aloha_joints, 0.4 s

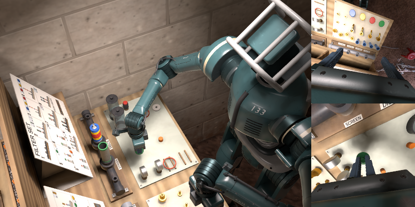R joints 27 48 -45 100 -128 88 51, 412 -283 78, 0 0 -100, -25 -97 0, 13. L joints 113 50 -94 111 108 -97 62, 406 199 413, 0 0 -100, 0 100 0, 110. Torso joints 489. Base. Camera 721 586 1530, -27 -57 -78, -88 48 -5
[1.964, 0.866, -1.637, 1.936, 1.893, -1.697, 1.083, 1.00, 0.474, 0.833, -0.779, 1.748, -2.230, 1.541, 0.889, 0.12, 0.489, 0.000, 0.000, 0.000]

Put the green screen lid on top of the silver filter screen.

[1.964, 0.865, -1.637, 1.935, 1.893, -1.697, 1.082, 1.00, 0.645, 0.869, -0.721, 1.835, -2.086, 1.752, 0.846, 0.11, 0.489, 0.000, 0.000, 0.000]
